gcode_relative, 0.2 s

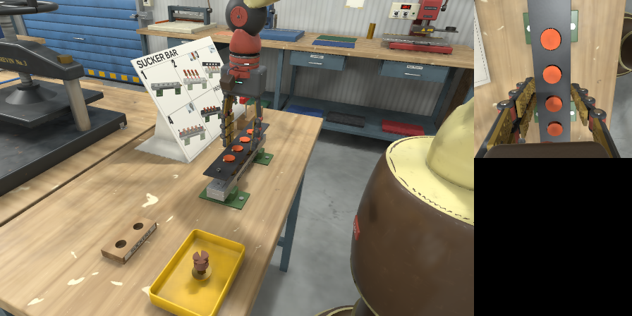R 501 -67 107, 1 0 -100, -99 15 -1, 55. Camera 368 554 445, 19 -83 -53, -97 -24 2

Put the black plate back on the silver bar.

G91 G1 X1.1 Y0.1 Z-10.0 A0.0 B0.0 C0.0 S41.9
